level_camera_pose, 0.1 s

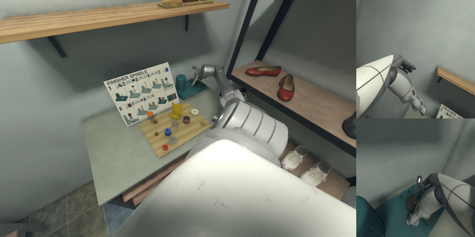R 136 597 897, -42 88 20, 42 0 91, 57, tips 11 3 136, 15 106 136, 7 47 79, -11 44 69. L -424 112 110, 8 43 90, 95 23 -20, 104, tips 9 10 133, 25 -112 135, 6 -113 135, -11 -113 131. Base. Head -53 50. Camera 673, 0 77 64, 100 0 0
R534649474458588520542500591057t500500500i500500500m500500500r500500500 L394528278508543590595523480104t500500500i500500500m500500500r500500500 B500500500 E500500

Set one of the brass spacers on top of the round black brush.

R534650475458588520542500591072t498487498i500505499r500500501
